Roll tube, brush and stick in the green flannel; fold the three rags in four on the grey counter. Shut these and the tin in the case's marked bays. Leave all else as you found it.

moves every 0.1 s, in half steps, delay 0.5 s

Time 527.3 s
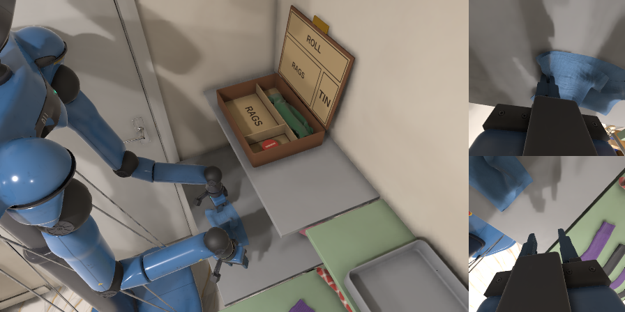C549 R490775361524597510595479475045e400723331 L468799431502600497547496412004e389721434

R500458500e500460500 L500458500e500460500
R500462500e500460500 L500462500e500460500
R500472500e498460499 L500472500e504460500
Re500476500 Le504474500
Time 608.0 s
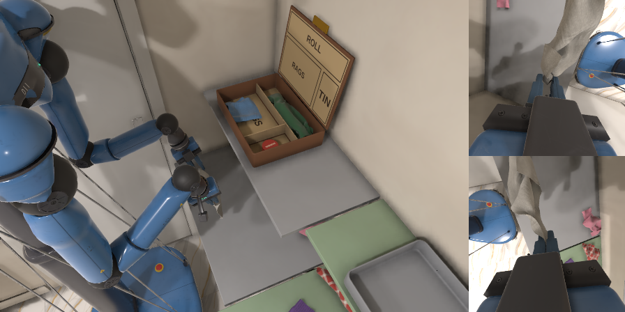C549 R472725395522593529591470529005e404705330 L455739438536592486414527457026e358704433

R504486491493500495500 L498534499470504495500
R503488493494500493500 L498536499471504493500
R502490494494500493500 L498534499472502494500
R501492496493500495500 L499530497476502495500
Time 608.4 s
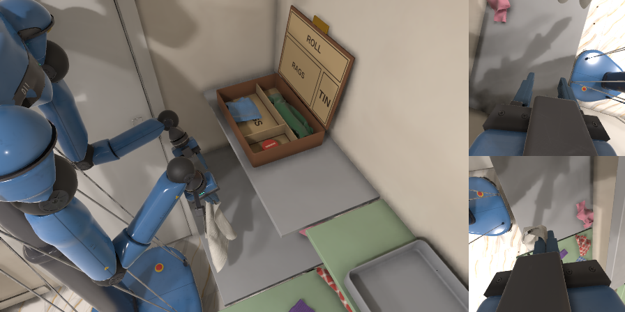C549 R473719392528594521589466531006e406705332 L454744440539584464413521455050e358704430

R501496498495500496500 L501522498482502495500
L499516497488502498500
L501508498
hold
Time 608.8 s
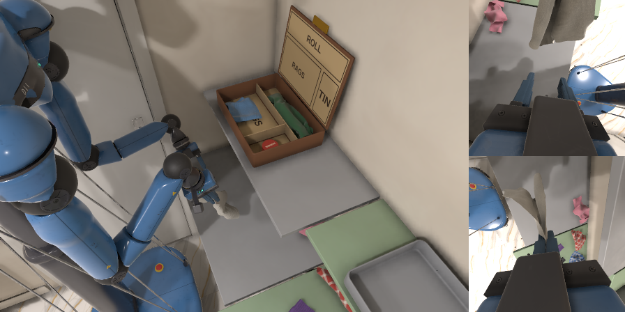C549 R474716390533593516587464533005e407705333 L453752440543572445413515453050e361704429

L498500499
hold
hold
hold
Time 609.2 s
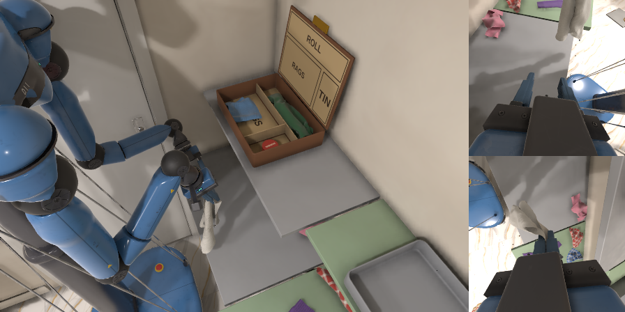C549 R474716390535593514586463534005e407705333 L453757440544563436413511452050e364705431

hold
hold
hold
hold
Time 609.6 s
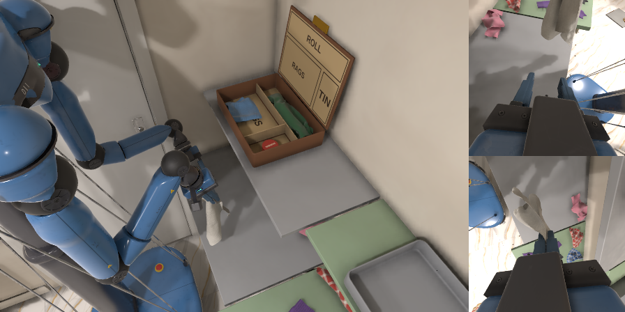C549 R474716390535593514586463534006e407705333 L453757440543563436413511452050e364705431

hold
hold
hold
hold
